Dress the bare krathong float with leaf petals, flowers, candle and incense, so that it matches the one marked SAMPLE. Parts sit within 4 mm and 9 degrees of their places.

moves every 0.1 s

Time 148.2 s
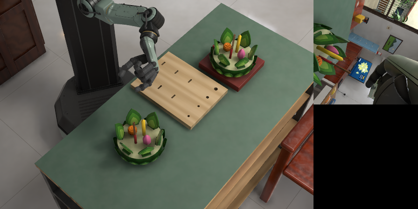C554 R473804497427524436566502425046t520511648i520601649m508553589r487548579e429809605

R495492512
R497494509
R498497505
hold
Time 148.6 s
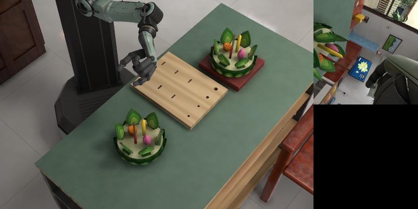C554 R472802500427524436566502425046t520511648i520601649m508553589r487548579e427809607

R500501500500500500500
hold
hold
hold
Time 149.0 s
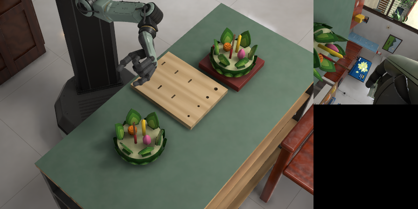C554 R472802500427524436566502425046t520511648i520601649m508553589r487548579e427809607

hold
hold
hold
hold
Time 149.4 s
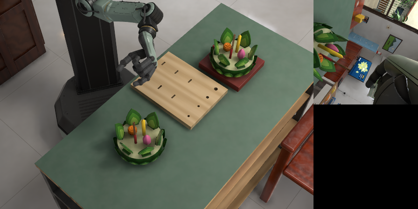C554 R472802500427524436566502425046t520511648i520601649m508553589r487548579e427809607

done
